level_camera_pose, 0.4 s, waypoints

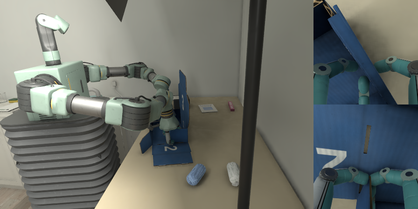R 39 496 848, 13 99 0, 37 -4 93, 3, tips 0 -2 127, 6 11 126, -7 13 126. L 17 468 1089, 3 98 21, -4 -21 98, 21, tips 0 23 131, 16 -14 140, -7 -8 123. Base. Camera 1273, -3 32 95, 100 9 0
R510624462513599500537496593003t500500500i500500500m500500500 L504617522503598521496479598021t500500500i500500500m500500500 B500500500

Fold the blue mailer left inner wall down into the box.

R509629461512599499538497592000t500509496i494489494m504489495 L505618522499598522498478598002t500487500i506502490m504505507
